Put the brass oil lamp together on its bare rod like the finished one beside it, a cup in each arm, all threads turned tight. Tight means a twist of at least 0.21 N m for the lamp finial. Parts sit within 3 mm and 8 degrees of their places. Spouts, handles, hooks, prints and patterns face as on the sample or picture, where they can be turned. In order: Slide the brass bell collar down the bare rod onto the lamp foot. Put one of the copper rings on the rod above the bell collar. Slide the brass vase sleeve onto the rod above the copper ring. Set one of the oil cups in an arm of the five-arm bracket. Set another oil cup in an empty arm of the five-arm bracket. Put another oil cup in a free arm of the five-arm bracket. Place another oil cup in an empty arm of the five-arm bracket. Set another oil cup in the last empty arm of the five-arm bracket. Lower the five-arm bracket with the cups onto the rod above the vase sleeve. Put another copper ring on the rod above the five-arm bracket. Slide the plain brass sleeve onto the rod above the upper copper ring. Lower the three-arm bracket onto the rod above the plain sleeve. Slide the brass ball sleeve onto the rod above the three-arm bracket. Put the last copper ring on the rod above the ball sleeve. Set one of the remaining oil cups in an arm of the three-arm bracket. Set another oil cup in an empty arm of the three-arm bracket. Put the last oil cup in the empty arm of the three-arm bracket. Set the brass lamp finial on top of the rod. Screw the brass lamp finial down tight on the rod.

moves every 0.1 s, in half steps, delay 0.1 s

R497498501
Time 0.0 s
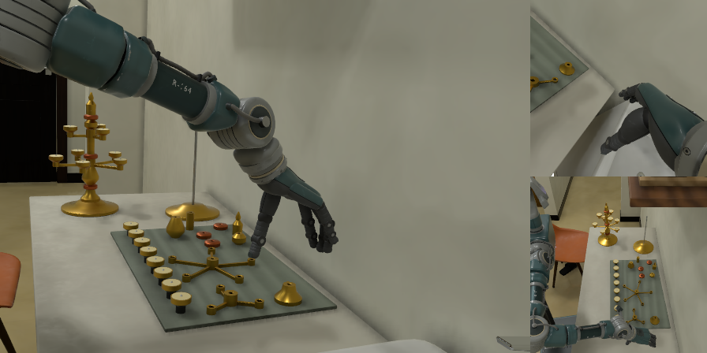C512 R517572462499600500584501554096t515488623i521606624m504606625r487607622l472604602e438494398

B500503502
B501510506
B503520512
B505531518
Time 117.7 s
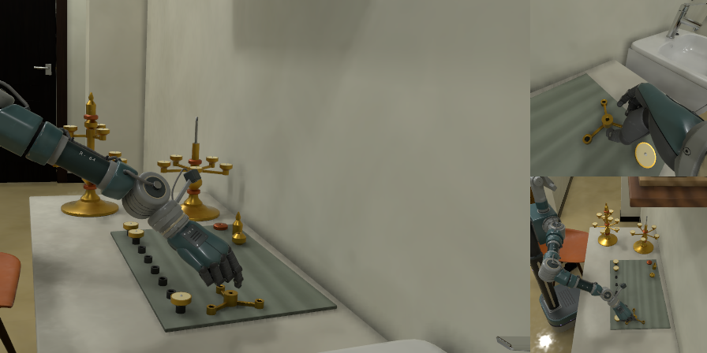C512 R490607511531587539579500439033t515514625i516579626m507544574r490541566l478539559e384528488

R503508508t500505500i500495500
R508518512
R513530516t500505500i500495500
R513538516500498500500t500505500i500495500
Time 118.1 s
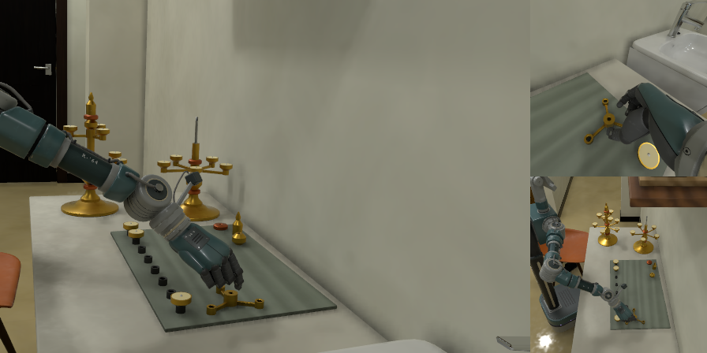C512 R492610512531587540579500439027t515518625i516575626m507544574r490541566l478539559e386531489

R507534514t500505500i500494500
R503524508t500505500i500495500
R498510504t500505500i500494500
Rt500506500i500494500
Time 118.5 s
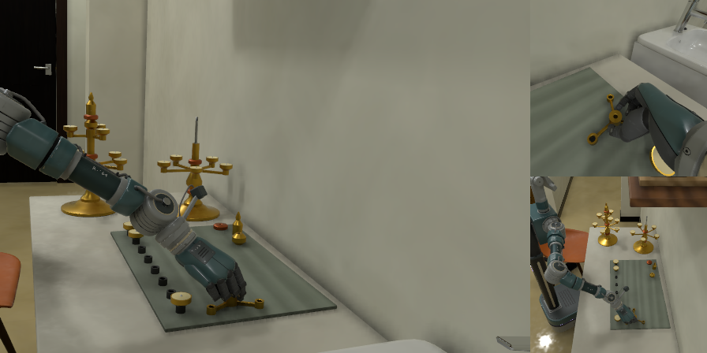C512 R494617514530586540580500440018t515524625i516569626m507544574r490541566l478539559e389534491

R497500501t500506500i500494500
Rt499501499i499498499
Rt500509497i501491497m500500499r500500499
Rt501517495i502483495m500500497r500500497l501500497
Rt502523493i503478493
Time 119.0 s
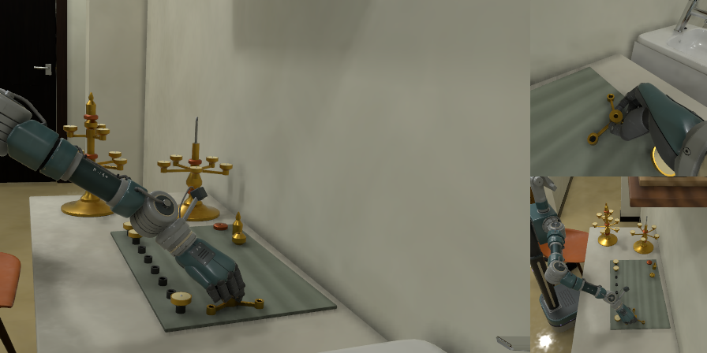C512 R494617514530587540580500440013t515527624i515565625m507544574r490541566l478539559e389534491

Rm500500497r500500497
Ri504479492m500500497r500500497l501500498
Rm500500497l500500498
Rm500500497r500500497l500500498
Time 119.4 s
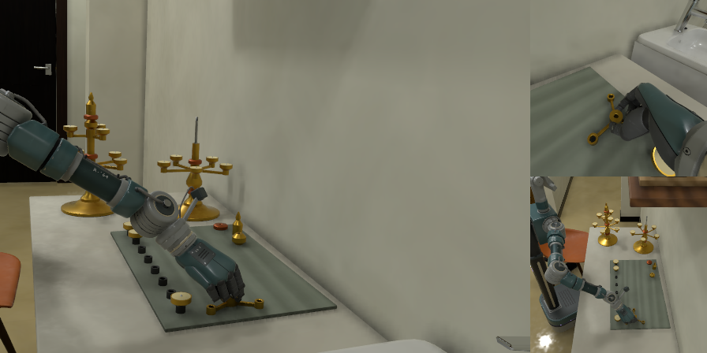C512 R494617514530587540580500440012t515527624i516564625m507544569r490540561l479539555e389534491

Rm500500497r500500497l500500498
R497498501
Rm500500497r500501497l500501498
hold
hold
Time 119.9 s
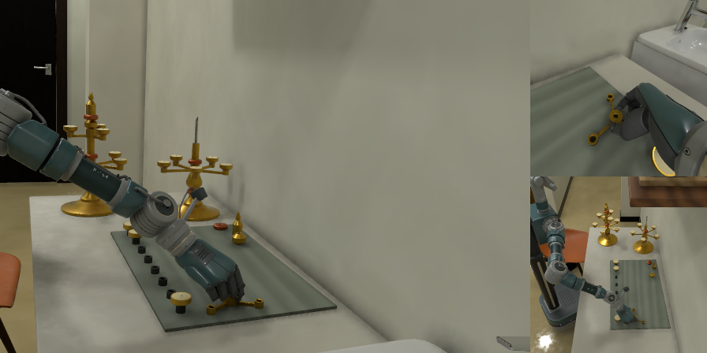C512 R494617514530587540580500440012t515527624i516564625m507544565r491541558l479540552e389534491

R497484501m500501498r499501499l500501499
R496466505
R492444525
R487430547500496500500t503523493i502480493r500501499
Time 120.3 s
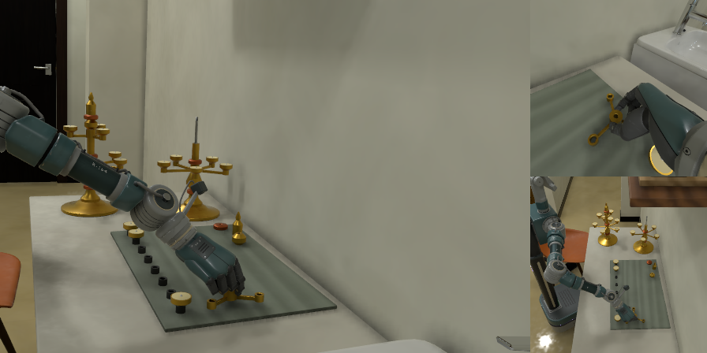C512 R493610516530587540580500439012t514527624i516564625m507545563r490542557l478541551e387531490

R485426567500486500500
R483430582500480500500e494484498
R483438593500474500500e505488504
R483442597500468500500
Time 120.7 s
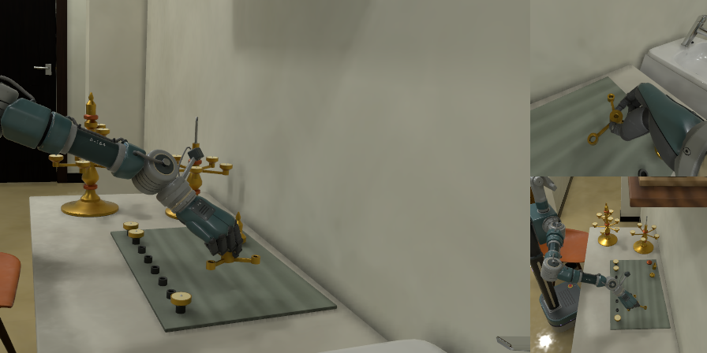C512 R490597530526587543586500448012t515528624i515564625m507545563r490543556l478541551e385527489

R482448599500466500500
R484448602501468498500
R484452602500468500500
R484454602500466500500
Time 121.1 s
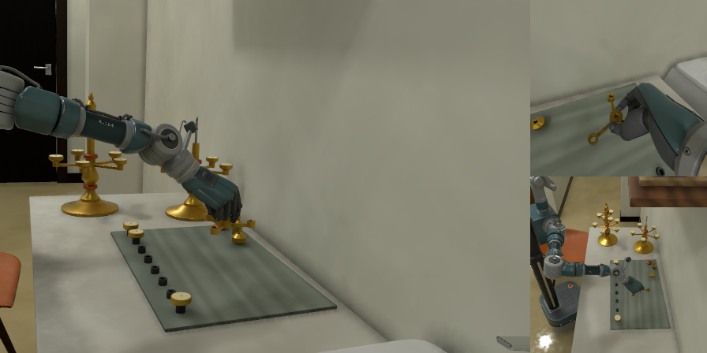C512 R487585555513587548596500474012t515528624i515564625m507545563r490543556l478541551e389524491

R483456603500466500500
R483456603502468501500
R481458603502468501500e541522530
R481458603500468500500
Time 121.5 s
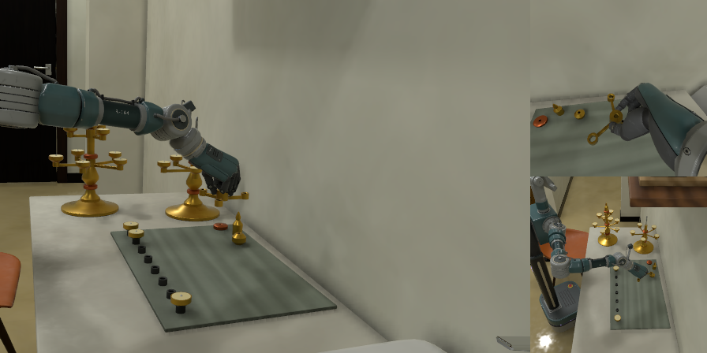C512 R483576577500587550600501498012t515528624i515564625m507545563r490543556l478541551e397526497

R483458603501468498500
R481460603501468498500
R480460604500468500500
R480460604500468500500
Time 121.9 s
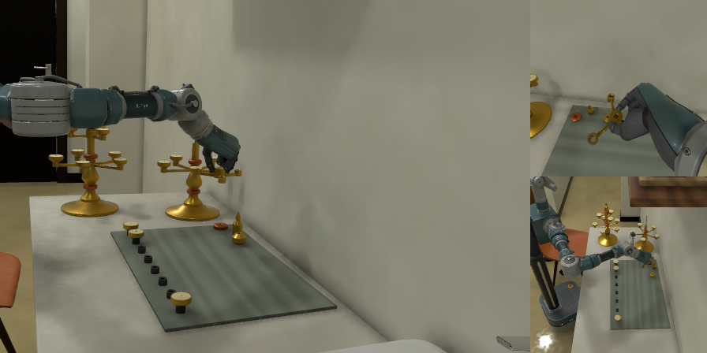C512 R479568600489587548597500523012t515528624i515564625m507545563r490543556l478541551e407530507

R480460604502468501500
R478460604502468501500
R476462603501468498500
R476462603501468498500
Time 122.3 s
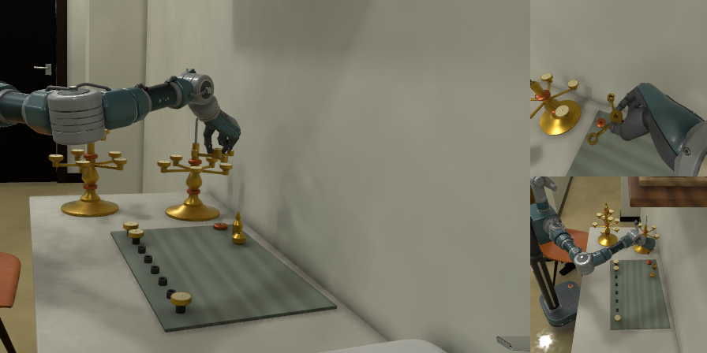C512 R475560623477587544589500546012t515528624i515564625m507545563r490543556l478541551e418534522

R476460603500468500500
R476460605500468500500
R474460604501468498500e531494602
R472462603501468498500
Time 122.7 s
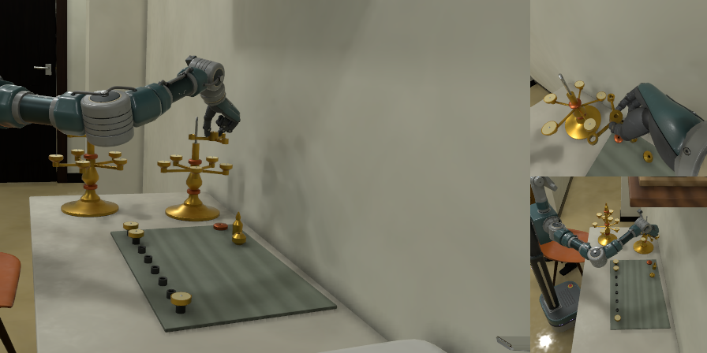C512 R470552646467587537575500566012t515528624i515564625m507545563r490543556l478541551e426535544

R471458601500470500500
R469460600500474500500
R468460593503482499500
R467464579503490499500
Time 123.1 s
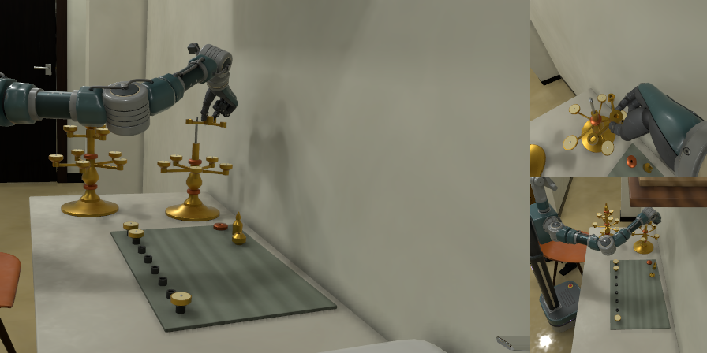C512 R464544667460587530560500580012t515528624i515564625m507545563r490543556l478541551e428531567

R472472556500496500500
R481480535500498500500
R491490516
hold
